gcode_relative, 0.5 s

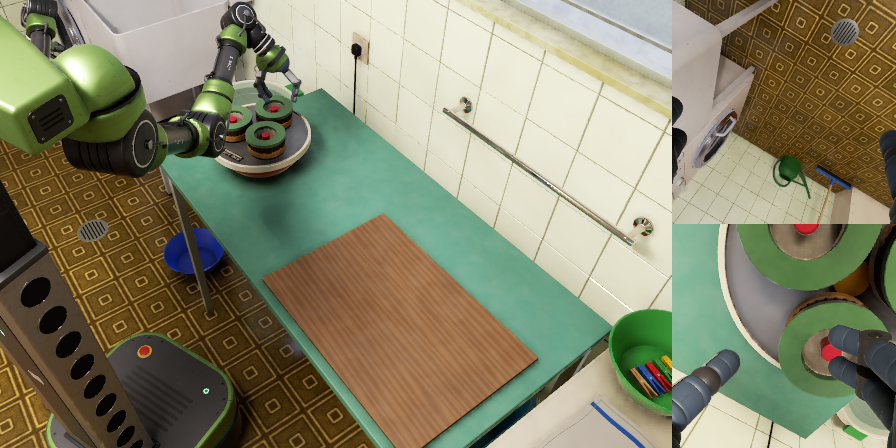R 707 -89 1029, 6 -10 -99, -27 96 -11, 59, tips 0 -39 145, 12 38 147, -12 38 146. L 532 686 953, 33 34 -88, -94 6 -33, 126, tips 0 75 145, 12 -74 147, -12 -74 147. Base. Camera -372 -949 1981, 58 36 -73, 53 -85 0

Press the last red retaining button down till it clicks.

T1 G91 G1 X-18.5 Y-29.7 Z11.0 A-1.8 B-1.0 C0.1 S60.2
T2 G91 G1 X-0.2 Y-0.3 Z0.3
